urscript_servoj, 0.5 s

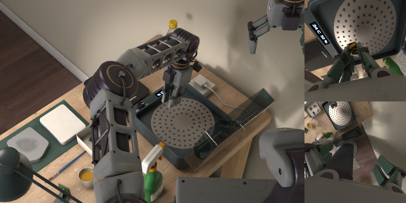R joints 138 29 -107 93 -49 97 -120, 504 -87 1452, 0 0 -100, 0 -100 0, 112. L joints 96 15 -123 56 -69 78 -14, 699 159 1028, -15 14 -98, -75 -66 1, 18. Torso joints 509. Camera -297 175 2197, 64 3 -77, 3 -100 -1
servoj([2.4104, 0.5059, -1.8590, 1.6207, -0.8630, 1.6967, -2.0906]) # right
rq_move(0) # right
servoj([1.6680, 0.2700, -2.1486, 0.9743, -1.1971, 1.3657, -0.2406]) # left
rq_move(214) # left
set_torso([0.509])

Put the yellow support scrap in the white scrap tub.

servoj([1.6683, 0.2732, -2.1498, 0.9728, -1.1980, 1.3693, -0.2406]) # left
rq_move(231) # left
